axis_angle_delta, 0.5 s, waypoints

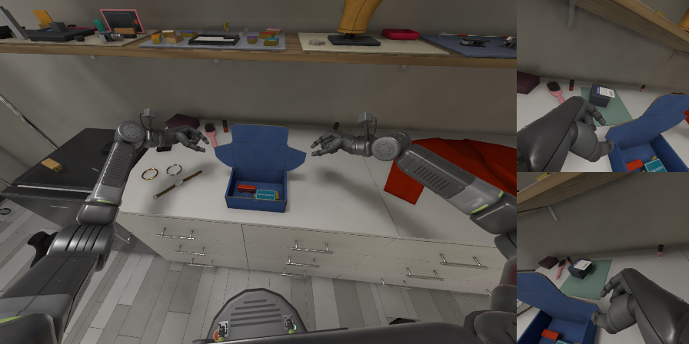R 547 -250 1003, 15 76 -63, 97 -23 -5, 16, tips 15 25 125, 15 69 126, 7 43 74, -10 40 66, -21 39 60. L 610 155 997, -14 -79 -60, -98 17 1, 17, tips 15 -24 125, 15 -69 125, 6 -44 74, -10 -40 66, -22 -39 59. Base. Head -5 46. Camera 85 -8 1406, 67 -5 -74, -8 -100 0

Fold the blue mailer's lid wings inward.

right position: 0.7 -0.3 -1.2; rotation: 0.31 -0.67 0.67 4.6; gripper: 1.6; thumb: 0.0 -0.1 0.0; index: 0.0 0.0 0.0; middle: 0.0 0.0 0.0; ring: 0.0 0.0 0.0; little: 0.0 0.0 0.0
left position: 1.3 -1.0 -0.6; rotation: 0.71 -0.70 0.01 0.7; gripper: 1.6; thumb: 0.0 0.0 0.0; index: -0.1 0.0 0.0; middle: 0.0 0.0 0.0; ring: 0.0 0.0 0.0; little: 0.0 0.0 0.0
base: 0.0 0.0 0.0
